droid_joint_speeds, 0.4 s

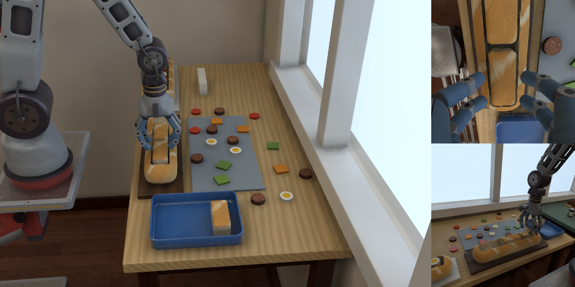R joints -7 8 142 0 29 7, 593 40 113, 1 0 -100, 100 0 1, 46, tips 18 -31 146, 18 31 146, -18 31 146, -18 -31 146. Torso joints 427. Base. Camera 651 -1032 779, 8 84 -54, 100 -9 0

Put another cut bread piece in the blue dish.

[-0.01, 0.12, 0.04, 0.00, -0.15, 0.01, 0.59, 0.000, -0.005, 0.000, 0.000, 0.003, 0.000, 0.000, 0.004, 0.000, 0.000, -0.005, 0.000, 0.000, 0.000, 0.000, 0.000]
